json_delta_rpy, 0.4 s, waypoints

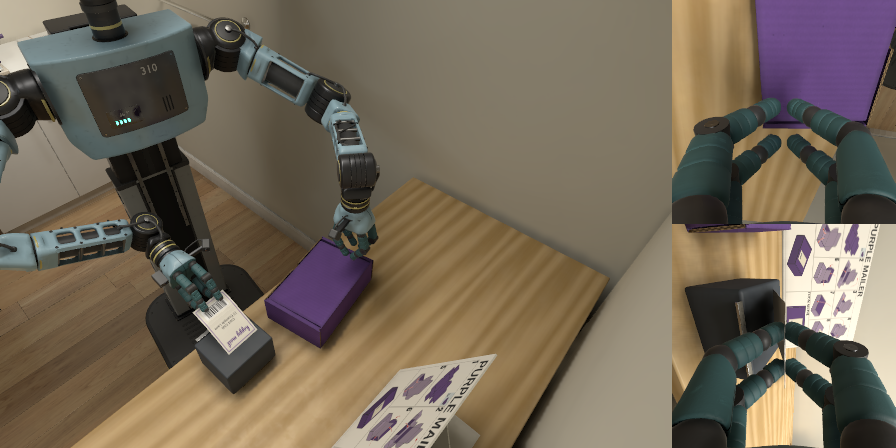R 469 -70 125, 93 19 -32, 31 6 95, 0, tips 19 -5 130, 19 7 131, -19 6 131, -19 -5 130. L 547 252 145, 0 0 -100, -94 -34 0, 4, tips 18 10 131, 19 -10 131, -19 -10 131, -19 11 131. Base. Camera 1038 -173 865, -56 43 -70, 61 79 0

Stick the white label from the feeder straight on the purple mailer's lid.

{"right": {"position": {"x": 23.9, "y": 121.6, "z": 25.2}, "rotation": {"roll": -0.7, "pitch": 1.8, "yaw": 4.3}, "thumb": {"thumb_x": 0.0, "thumb_y": 8.2, "thumb_z": -4.0}, "index": {"index_x": 0.0, "index_y": -14.6, "index_z": -7.4}, "middle": {"middle_x": 0.0, "middle_y": -14.9, "middle_z": -7.2}, "ring": {"ring_x": 0.0, "ring_y": 14.0, "ring_z": -6.7}}, "left": {"position": {"x": 0.7, "y": 0.9, "z": -0.7}, "thumb": {"thumb_x": 0.0, "thumb_y": 0.1, "thumb_z": 0.0}, "index": {"index_x": 0.0, "index_y": -0.8, "index_z": 0.1}, "middle": {"middle_x": 0.0, "middle_y": -0.3, "middle_z": 0.1}, "ring": {"ring_x": 0.0, "ring_y": 0.2, "ring_z": -0.5}}, "base": {"forward": -0.1, "left": 0.0, "turn_left": 0.0}}
